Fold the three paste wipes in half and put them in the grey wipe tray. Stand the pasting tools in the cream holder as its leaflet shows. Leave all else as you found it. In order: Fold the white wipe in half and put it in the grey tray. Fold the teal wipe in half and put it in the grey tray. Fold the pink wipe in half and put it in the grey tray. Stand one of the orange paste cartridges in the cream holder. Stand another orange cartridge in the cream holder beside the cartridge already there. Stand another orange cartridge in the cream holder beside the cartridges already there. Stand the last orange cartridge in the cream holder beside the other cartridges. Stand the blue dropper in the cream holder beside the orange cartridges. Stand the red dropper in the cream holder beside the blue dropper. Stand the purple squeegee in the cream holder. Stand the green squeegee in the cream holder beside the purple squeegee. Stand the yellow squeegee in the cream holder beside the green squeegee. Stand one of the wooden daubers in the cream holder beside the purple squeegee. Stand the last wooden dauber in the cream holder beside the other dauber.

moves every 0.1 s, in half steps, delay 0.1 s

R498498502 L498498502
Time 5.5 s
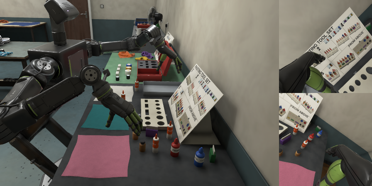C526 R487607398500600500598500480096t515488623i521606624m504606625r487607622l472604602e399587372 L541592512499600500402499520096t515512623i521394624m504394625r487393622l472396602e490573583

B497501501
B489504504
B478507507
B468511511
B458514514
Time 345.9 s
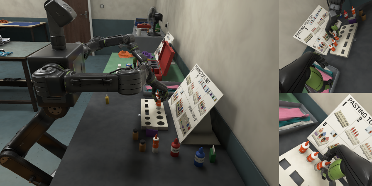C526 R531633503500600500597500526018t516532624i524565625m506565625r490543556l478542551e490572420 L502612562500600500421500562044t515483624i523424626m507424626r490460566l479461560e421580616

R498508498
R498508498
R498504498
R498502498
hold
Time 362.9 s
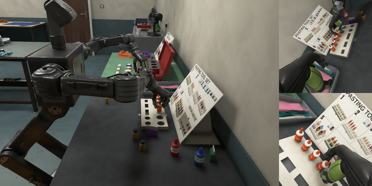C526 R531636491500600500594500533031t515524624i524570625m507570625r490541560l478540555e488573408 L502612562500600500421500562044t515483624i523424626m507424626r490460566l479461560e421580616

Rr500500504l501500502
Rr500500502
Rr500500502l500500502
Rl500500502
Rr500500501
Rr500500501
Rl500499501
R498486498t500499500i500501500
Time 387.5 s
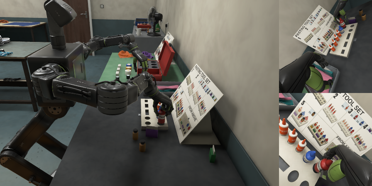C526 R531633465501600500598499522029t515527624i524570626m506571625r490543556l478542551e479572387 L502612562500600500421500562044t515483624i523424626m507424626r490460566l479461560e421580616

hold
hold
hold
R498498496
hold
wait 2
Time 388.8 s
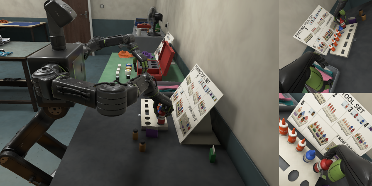C526 R531633464499600502598501522029t515527624i524570626m506571625r490543556l478542551e479572386 L502612562500600500421500562044t515483624i523424626m507424626r490460566l479461560e421581616

R498506498
R498504498
R498502498
R498502498
R498502498
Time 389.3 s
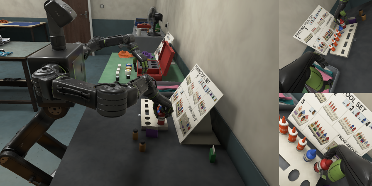C526 R531635464499600502598501522029t515527624i524570626m506571625r490543556l478542551e479573386 L502612562500600500421500562044t515483624i523424626m507424626r490460566l479461560e421581616

R500502498
R500504498
R498506498
R498506498
R498506498
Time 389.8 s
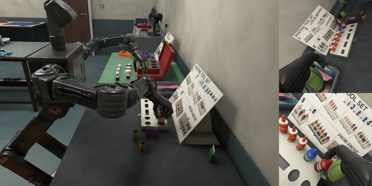C526 R531637464499600502598501522029t516527624i524570626m506571625r490543556l478542551e479574386 L502612562500600500421500562044t515483624i523424626m507424626r490460566l479461560e421581616

R498506498
R498508498
R498508498
R498508498
R498506500
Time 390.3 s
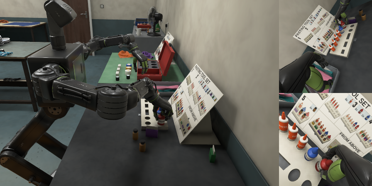C526 R531639464499600502598500522029t516527624i524570626m506571625r490543556l478542551e479576386 L502612562500600500421500562044t515483624i523424626m507424626r490460566l479461560e421581616

hold
R498500498
hold
hold
hold
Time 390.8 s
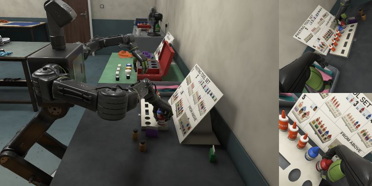C526 R531640464499600502598500522030t516526624i524570626m506571625r490543556l478542551e479576386 L502612562500600500421500562044t515483624i523424626m507424626r490460566l479461560e421581616

Rt501508498i500495499m500497499
Rt499500500i500499500m500499500
Rt500498500i500502500m500502500
Rt500496500i500504500m500504500
Ri500505500m500505500
Rt500496500i500503500m500502500r500500501
Rt500497500r500499502l500500503
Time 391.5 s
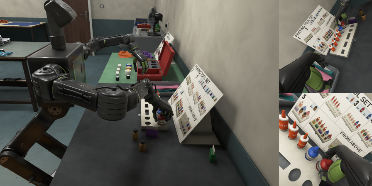C526 R531640464499600502598501522038t515522624i524575626m506575625r490543556l478542551e479576386 L502612562500600500421500562044t515483624i523424626m507424626r490460566l479461560e421581616

Rr500498506l501498505
Rt500494500i500503500m500504500r500499504l501498506
hold
Rr500498503
Rr500498504l500500502
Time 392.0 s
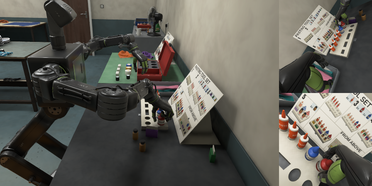C526 R531640464499600502598501522049t515515624i524578626m506579625r490541562l479540557e479576386 L502612562500600500421500562044t515483624i523424626m507424626r490460566l479461560e421581616

hold
Rr500500502
Rr500501501l500499501
Rr500501501
hold
R498490498i500501500l501500500
R498476498
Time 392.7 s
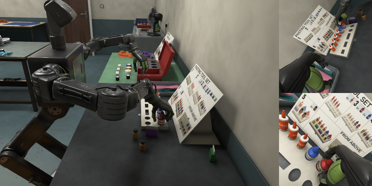C526 R531640464499600502598501522049t515515624i524578626m506579625r490540566l478539560e479576386 L502612562500600500421500562044t515483624i523424626m507424626r490460566l479461560e421581616

R498458498
R498446498
R496438492500490500500t500501500i500499500m500499500
R494438484498476500500e482462478
R492450476498468500500t500503500i500498500e478474472
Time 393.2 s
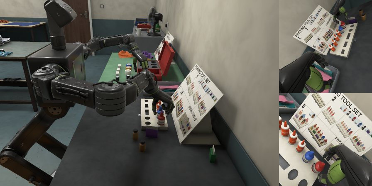C526 R531628464499600502596500527049t515515624i524579626m506579625r490540566l479539560e478571385 L502612562500600500421500562044t515483624i523424626m507424626r490460566l479461560e421581616

R490474476500468500500t500508499i499496499m500497499r500500498l500500498e476490468
R490490476502468500500t500503500i500498500m500499500r500501500l500500499
R488496476502468500500t500507499i500496499m500496499r500500499l500500499
R486496476502468500500t500500501i500499500m500500501r500500501l500500501
R486496476502468498500t500505500i500497500m500497500r500500499l501500500
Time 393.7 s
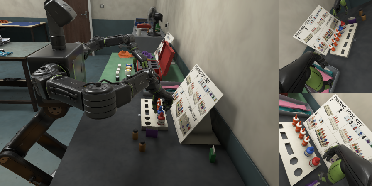C526 R528623457499600501584501554038t515522624i524574625m506575624r490540565l479539558e471568377 L502612562500600500421500562044t515483624i523424626m507424626r490460566l479461560e421580616

R486494476502468498500t500499501i500500501m500500501r500500501l500500501
R484496478502468500500t500497500m500499500
R484498478502468500500t500497500i500499500m500499500
R484498478502468498500i500499500
R486496482502468498500t500503500i500498500
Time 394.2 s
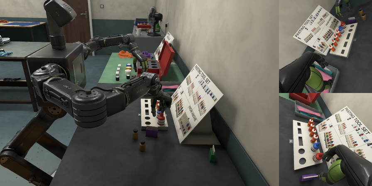C526 R525622451499600501564499577039t515520624i524573626m506574625r490540566l478539559e465571370 L502612562500600500421500562044t515483624i523424626m507424626r490460566l479461560e421580616

R486498484502468500500t500508499i500496499m500497499r500500498l501500499e492506492
R486502484500468500500t500502500i500498500m500499500r499500500l501500500e494506494
R486508486500470500500t500498500i500501500m500499500r500500501e496510496
R486520488500470500500t500497501i500501501r500500501l500500501e500516500
R490524490500472500500i500501500
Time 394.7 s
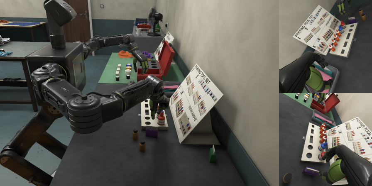C526 R521625447499600501537499593035t515522624i524572626m506572625r490540566l479539560e463574368 L502612562500600500421500562044t515483624i523424626m507424626r490460566l479461560e421580616

R490528492500476500500
R492524496500482500500
R494516496500488500500
R496506498
hold
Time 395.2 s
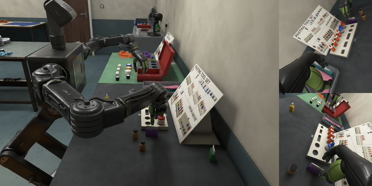C526 R520630446499600501523499597035t515522625i524572625m506572625r490540566l479539560e464578368 L502612562500600500421500562044t515483624i523424626m507424626r490460566l479461560e421580616

hold
hold
R498508498i500499500m500499501
R496520498498500498500
R494532498m500499500
R496540498
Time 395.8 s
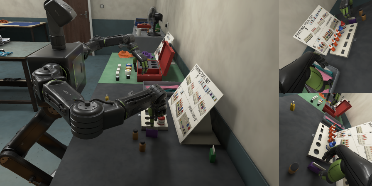C526 R519633446499600500523500597034t515522625i524571625m506571626r490540566l479539560e463578368 L502612562500600500421500562044t515483624i523424626m507424626r490460566l479461560e421580616

R498542498500498498500
R498540498
R498532498
R498522500
R498510500
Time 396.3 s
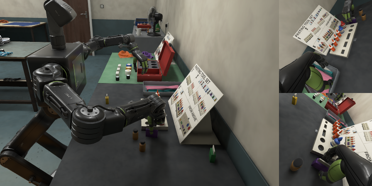C526 R519644446500600500522500598034t515522625i524571625m506571625r490540566l479539560e464584369 L502612562500600500421500562044t515483624i523424626m507424626r490460566l479461560e421580616

hold
hold
R498500500t500502500
R498502500t500506499i500498500m500498500r500500499l500500499
Rt500505500i500495500m500496500r499500500l500500499e502492500
Rt500505499i500498500m500498500r500500499 Le502500500
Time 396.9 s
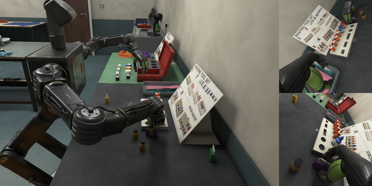C526 R519645446500600500522500598030t515526624i524570625m506570625r490540566l479539559e464584369 L502612562500600500421500562044t515483624i523424626m507424626r490460566l479461560e421580616

Rt500501500i500497500m500497500r500500501l500500501
Rt500504499i500497499m500498499r501500500l501500500
Rt500498500i500499500m500501500
Rt500504500i500498500m500498500r500500499
Rt500500501r499500500
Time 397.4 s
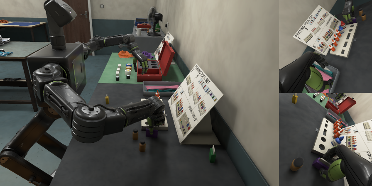C526 R519645446500600500522500598023t515529624i524566625m506567625r491540566l479539559e464583369 L502612562500600500421500562044t515483624i523424626m507424626r490460566l479461560e421580616

Rt500503500m500498500
Rt500499500i499500500m500501500r500500501
Rt500501500i500497500m500497500
Rt500503499i500498500m500498500r501500500
Rt500501500i500498500m500497500
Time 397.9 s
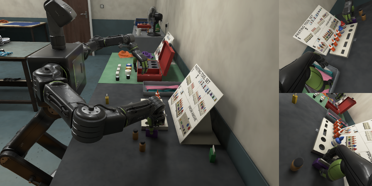C526 R519645446500600500522500598018t516531624i524563625m506564625r490540566l479539559e464583369 L502612562500600500421500562044t515483624i523424626m507424626r490460566l479461560e421580616

Rt500504499i500498499r500500499
Rt500509498i499495499m500497499r499500497l500500498
Rt501514496i499494498m500495498
Rt501512496i499494498r500500497l501500497
Rt501512497i499493498m500493498r500500497
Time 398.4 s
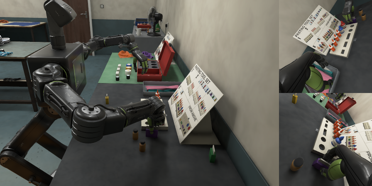C526 R519645446500600500522500598014t515534624i523562625m506563625r490540563l479539557e464583369 L502612562500600500421500562044t515483624i523424626m507424626r490460566l479461560e421580616

Rl501501498
Rr500500497l500500498
Rt501512496m499494497l500500498
Rr500501497l500500498
hold
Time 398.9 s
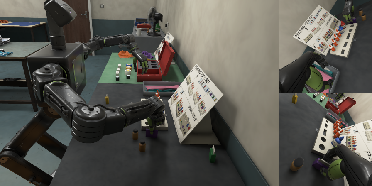C526 R519645446500600500522500598014t515534624i523562625m506562625r490540559l479540554e464583369 L502612562500600500421500562044t515483624i523424626m507424626r490460566l479461560e421580616

Rr500501498l500501498
hold
hold
R498482498500502500500r499501499l500501499
R498464498
R498450500500504500500
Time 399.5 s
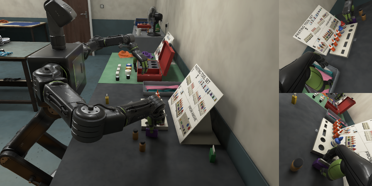C526 R519643446500600500523500597014t515534624i523562625m506562625r490541557l478541551e464582369 L502612562500600500421500562044t515483624i523424626m507424626r490460566l479461560e421580616

R496450500500506500500r500502499
R496454504500512500500
R494464510500518500500
R490470520500526500500
R486474530500532502500
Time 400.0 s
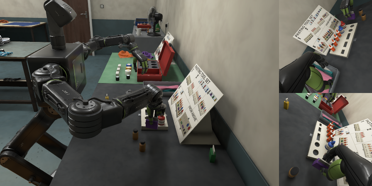C526 R518632448500600500534500594014t515534624i523562625m506562625r490543556l478541551e463577367 L502612562500600500421500562044t515483624i523424626m507424626r490460566l479461560e421580616

R484480536500536500500
R486486538498538500500
R488490536498536500500
R492496532500534500500
R494498532500532500500
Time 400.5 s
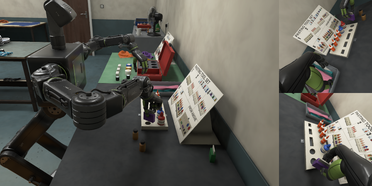C526 R515628458500600499562500579014t515534624i523562625m506562625r490543556l478541551e465572370 L502612562500600500421500562044t515483624i523424626m507424626r490460566l479461560e421580616

R494500532500532500500
R494500532500532500500
R494500534500532500500
R496500534500532500500e532492540
R496500534500534500500
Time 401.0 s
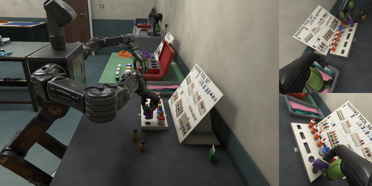C526 R514628468500600500584500554014t515534624i523562625m506562625r490543556l478541551e474571379 L502612562500600500421500562044t515483624i523424626m507424626r490460566l479461560e421580616

R496500534500534500500
R496500536500532500500
R498500538498530500500
R498502540498530500500
R498506542500532500500
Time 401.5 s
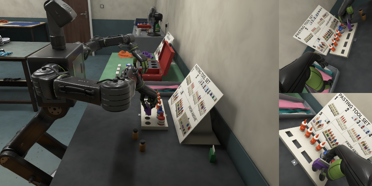C526 R514629479500600500596500527014t515534624i523562625m506562625r490543556l478541551e483571394 L502612562500600500421500562044t515483624i523424626m507424626r490460566l479461560e421580616

R498510542500530498500
R500516542498526498500
R500524540498524500500
R502524532500520500500
R502518524500514500500
